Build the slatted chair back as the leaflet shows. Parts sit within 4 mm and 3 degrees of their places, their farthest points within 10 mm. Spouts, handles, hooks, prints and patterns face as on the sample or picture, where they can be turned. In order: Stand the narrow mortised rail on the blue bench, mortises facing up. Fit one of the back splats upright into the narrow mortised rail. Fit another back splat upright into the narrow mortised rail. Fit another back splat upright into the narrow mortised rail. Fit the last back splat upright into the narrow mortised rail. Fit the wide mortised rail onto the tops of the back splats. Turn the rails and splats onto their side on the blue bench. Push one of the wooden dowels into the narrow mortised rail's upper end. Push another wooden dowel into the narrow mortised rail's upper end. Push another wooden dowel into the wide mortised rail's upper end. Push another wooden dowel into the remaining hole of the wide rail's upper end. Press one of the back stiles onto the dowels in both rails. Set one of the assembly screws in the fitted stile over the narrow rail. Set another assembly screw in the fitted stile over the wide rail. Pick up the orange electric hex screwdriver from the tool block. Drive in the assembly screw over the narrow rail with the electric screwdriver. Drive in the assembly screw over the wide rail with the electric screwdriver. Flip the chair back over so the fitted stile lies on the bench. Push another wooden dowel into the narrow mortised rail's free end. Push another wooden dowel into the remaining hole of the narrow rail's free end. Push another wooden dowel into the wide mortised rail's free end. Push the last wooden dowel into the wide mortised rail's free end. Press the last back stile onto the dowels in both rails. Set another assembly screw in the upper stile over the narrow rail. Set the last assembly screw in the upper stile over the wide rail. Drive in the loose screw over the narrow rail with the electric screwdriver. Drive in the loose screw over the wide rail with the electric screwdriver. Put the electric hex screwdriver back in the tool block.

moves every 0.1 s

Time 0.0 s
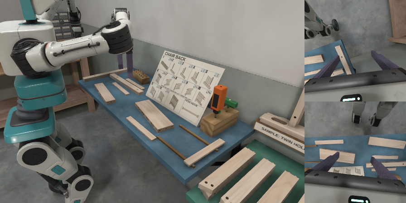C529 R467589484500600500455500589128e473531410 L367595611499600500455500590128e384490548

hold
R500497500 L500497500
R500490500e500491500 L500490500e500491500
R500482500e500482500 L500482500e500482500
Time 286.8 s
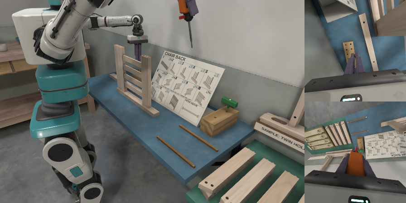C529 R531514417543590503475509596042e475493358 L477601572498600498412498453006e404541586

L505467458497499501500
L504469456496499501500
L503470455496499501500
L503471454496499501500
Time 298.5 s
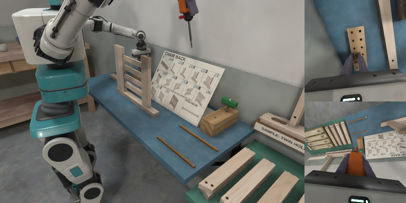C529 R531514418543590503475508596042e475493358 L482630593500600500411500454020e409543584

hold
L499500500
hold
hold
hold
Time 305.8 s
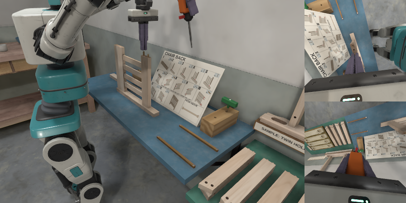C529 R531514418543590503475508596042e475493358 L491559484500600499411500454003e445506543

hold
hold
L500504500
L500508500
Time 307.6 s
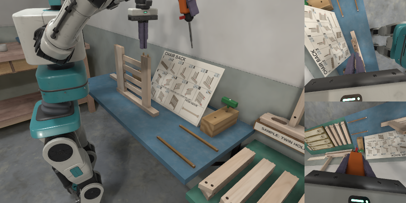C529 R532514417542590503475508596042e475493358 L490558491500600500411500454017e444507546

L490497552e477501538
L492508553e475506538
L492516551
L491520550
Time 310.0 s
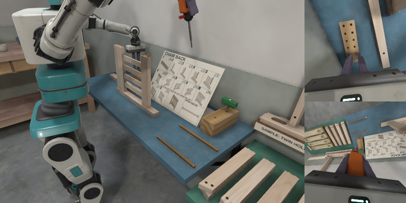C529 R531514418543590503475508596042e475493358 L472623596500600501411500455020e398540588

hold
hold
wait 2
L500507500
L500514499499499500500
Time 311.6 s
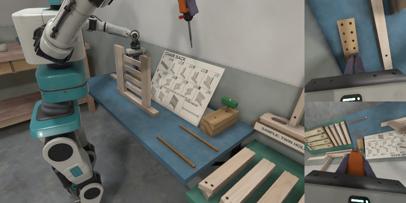C529 R531514417543590503475508596042e475493358 L472629596500600500411500454006e399543587

hold
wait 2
L500486500
L500472499
L499466493500500501500e496483502
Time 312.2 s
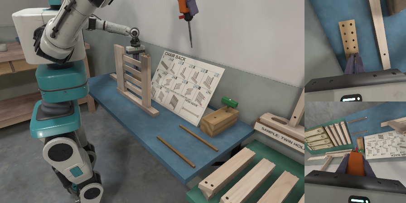C529 R532514418543590503475508596042e475493358 L472625596501600500411501454006e398541588

L496466486499499502500e496485501
L494464477499498502500e493489502
L492464469499498501500e493487501
L492463465499499501500
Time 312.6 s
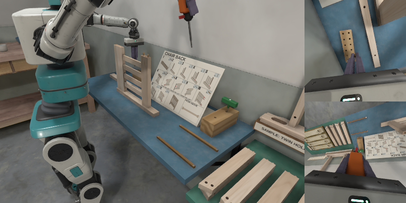C529 R531514418543590503475508596042e475493358 L469607586499600500412499452006e395534588

L492463465
L492463465
L492463465500501500500
L494462465500502499500
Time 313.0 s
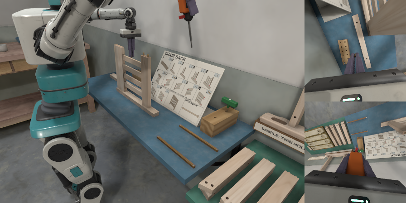C529 R531514418543590503475508596042e475493358 L466593572499600499412499452006e394529588

L495462464500502499500
L495462465500502500500
L495462466500502500500
L495463465500502499500e513480493
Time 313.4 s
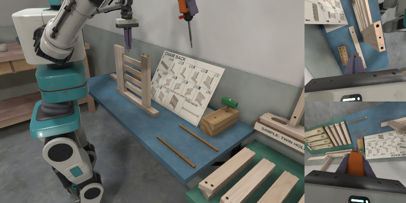C529 R531514418543590503475508596042e475493358 L464574555501600500411501455006e398523587

L494464464
L493466462
L492469461
L491476462500499501500e513474487
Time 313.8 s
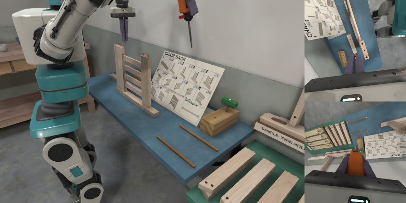C529 R531514418543590503475508596042e475493358 L461559538502600501410502456006e404514583

L491484465e509474487
L493496476499499501500e506487493
L496507488
L499508496
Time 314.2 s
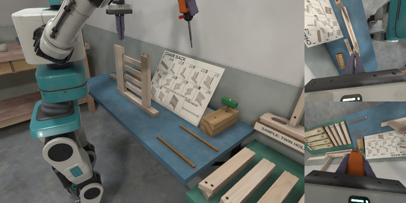C529 R531514417543590503475508596042e475493358 L458556527500600501411500454006e407507579

L500503499
hold
hold
hold
hold
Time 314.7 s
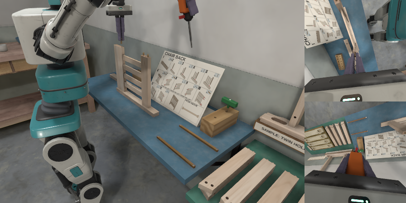C529 R531514418543590503475508596042e475493358 L458557527500600500411500454006e407508579

hold
L499504501
L499507502
L500508502
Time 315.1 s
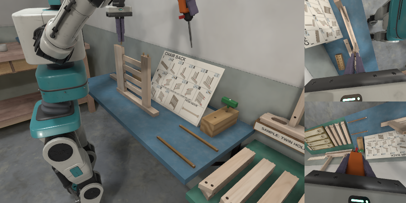C529 R531514418543590503475508596042e475493358 L458559528500600500411500454006e407509580

L500508500
L500506500
L500505500
L500505500
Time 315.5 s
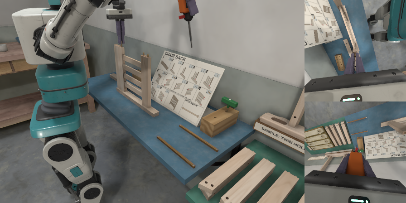C529 R531514417543590503475508596042e475493358 L458561527500600500411500454006e407510580

L499506500
hold
hold
hold
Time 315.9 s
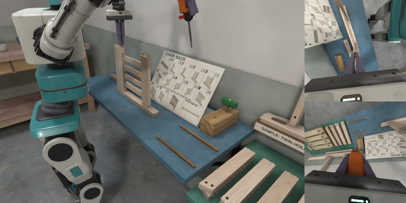C529 R531514417543590503475508596042e475493358 L458562527501600500411501454006e407511581

L500505501
L500507501
L500508500
L500508500
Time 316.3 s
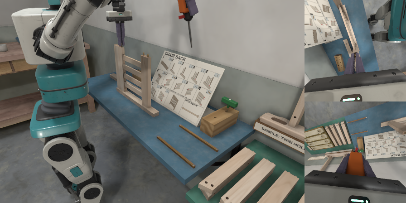C529 R531514417543590503475508596042e475493358 L458564527501600500411501454006e407511581

L500504501
L500501501500500501511
hold
hold
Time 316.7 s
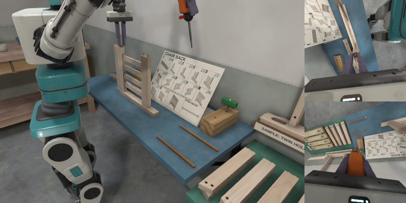C529 R532514417543590503475508596042e475493358 L458564528500600500411500454017e407511581

hold
L499498500
L500493500
L500487500
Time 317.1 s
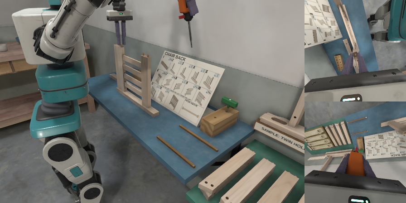C529 R531514418543590503475508596042e475493358 L458562528500600500411500454017e407511581

L500487500
L500491500
L500495500
hold
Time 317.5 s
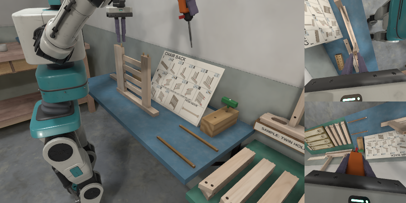C529 R531514418543590503475508596042e475493358 L458559528500600500411500454017e408509580

hold
L499501500500499500483
hold
L500500500
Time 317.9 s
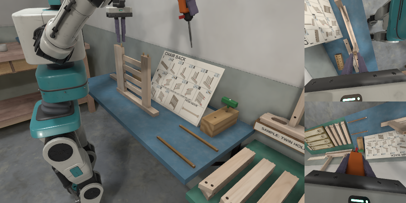C529 R531514418543590503475508596042e475493358 L458559527500600500411500453009e407509580

hold
hold
hold
L499501500
L499504500
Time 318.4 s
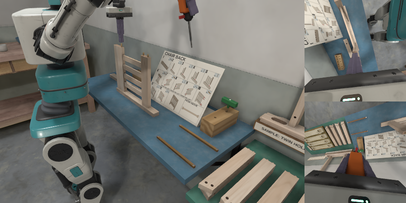C529 R531514417543590503475508596042e475493358 L458559527500600500411500454000e408509580

L500508500
L500510500
L500509500
L500512500e498501501
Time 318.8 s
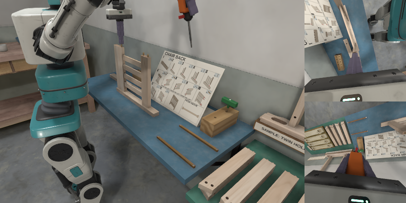C529 R531514417543590503475508596042e475493358 L458562527500600500412500453000e407511581

L500515501e498503502
L500514501
L500517501
hold
hold
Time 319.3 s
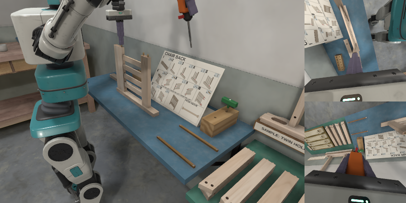C529 R531514417543590504475508596042e475493358 L458562527501600500412501453000e407510581

hold
L500503502
L501490506500501501520
L506484522
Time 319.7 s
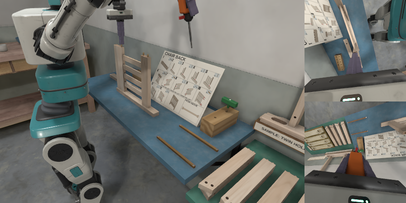C529 R532514418542590503475508596042e475493358 L459561528500600500411500454000e407510580

L509487536500500500500
L511503543
L512518545
L512527543
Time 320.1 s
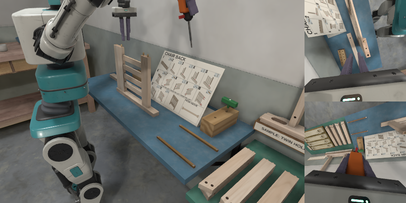C529 R531514418543590503475508596042e475493358 L463561546499600500411499454020e402515584

L512531541e488514507
L511532539
L511533538
L511534538
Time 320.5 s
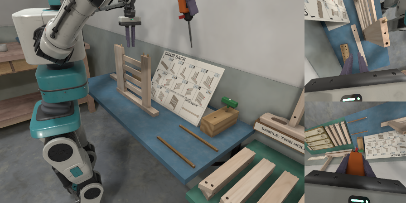C529 R531514417543590503475508596042e475493358 L468576564499600500411499454020e398521586

L511534538
L510534538500499499500
L510535537
L510537534
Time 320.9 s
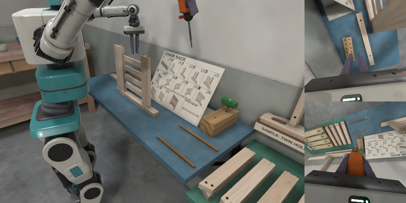C529 R531514418543590503475508596042e475493358 L472591581499600499412499453020e398528587

L510539532
L509541529
L508543527
L507541522e511512498
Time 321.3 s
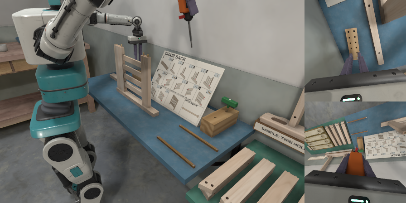C529 R531514418543590503475508596042e475493358 L476609594499600499412499453020e402535587

L505536517
L504528510
L502521504
L501511501
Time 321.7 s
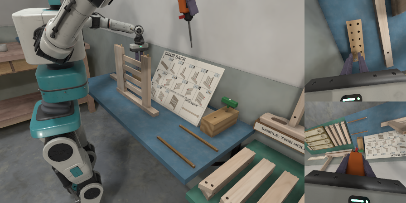C529 R531514418543590503475508596042e475493358 L477623599499600500412499453020e406539586

hold
hold
hold
hold
L500506500
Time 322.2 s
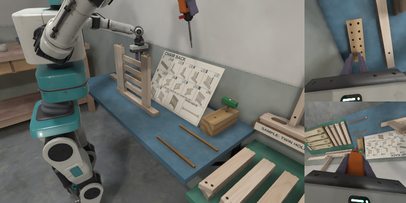C529 R531514417543590503475508596042e475493358 L478623599500600500412500453020e406539586

L500513500
L500515500
L501512500
L500507500
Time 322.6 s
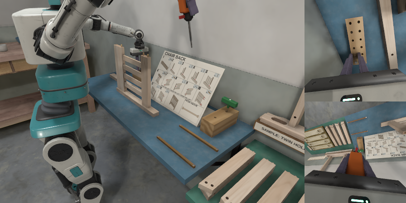C529 R531514418543590503475508596042e475493358 L478629599500600500412500453020e407542585

hold
hold
L500500500500501500480
hold
hold
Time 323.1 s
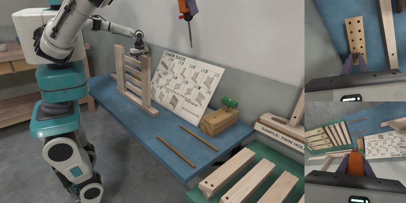C529 R531514418543590503475508596042e475493358 L478629599500600500411500454020e407542585

hold
hold
hold
hold
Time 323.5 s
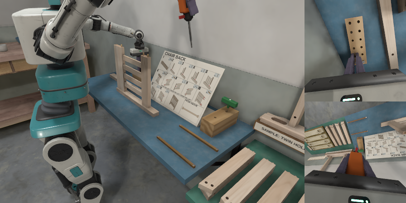C529 R531514418543590503475508596042e475493358 L478630599500600500411500454006e407542585

hold
L500486500
L499472499
L496466495500499500500
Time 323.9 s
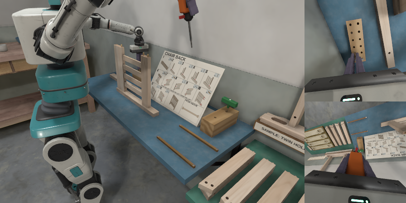C529 R531514417543590503475508596042e475493358 L477622599500600500411500454006e406540586

L493467489499498501500
L489465481
L485464474499499502500
L483463471499499502500
